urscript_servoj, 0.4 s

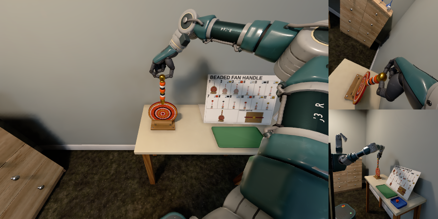R joints -42 128 49 83 -41 65 141, 564 -233 314, -2 -1 -100, 55 84 -1, 11, tips 18 28 107, 18 63 107, 7 45 63, -10 43 56, -22 42 51. Torso joints 526. Base. Head -25 42. Camera 127 -40 554, 67 -31 -67, -42 -91 0
servoj([-0.7351, 2.2368, 0.8624, 1.4419, -0.7072, 1.1357, 2.4537])
rq_move(226)
set_thumb([0.018, 0.028, 0.107])
set_index([0.018, 0.063, 0.107])
set_middle([0.007, 0.045, 0.063])
set_ring([-0.010, 0.043, 0.056])
set_little([-0.022, 0.042, 0.051])
set_torso([0.526])
set_base([0.000, 0.000, 0.0000])
set_head([-0.4369, 0.7324])

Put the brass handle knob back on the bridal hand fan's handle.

servoj([-0.5898, 2.2459, 0.7048, 1.5781, -0.8432, 0.9611, 2.8357])
rq_move(255)
set_thumb([0.018, 0.035, 0.104])
set_index([0.019, 0.055, 0.104])
set_little([-0.021, 0.042, 0.051])
set_base([0.000, 0.000, 0.0001])
set_head([-0.4349, 0.7330])
